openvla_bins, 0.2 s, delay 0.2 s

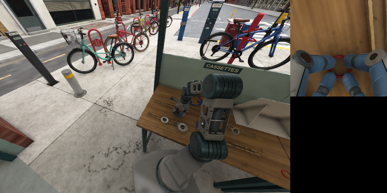R 293 149 840, 0 71 71, 98 -12 12, 23, tips 0 -20 158, 23 0 158, 0 22 158, -20 0 158. Base. Head -12 45. Camera 719, 0 -71 -71

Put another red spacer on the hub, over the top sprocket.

132 120 117 128 128 128 11 128 128 128 128 128 128 128 128 128 128 128 128 128 128 128 128 128
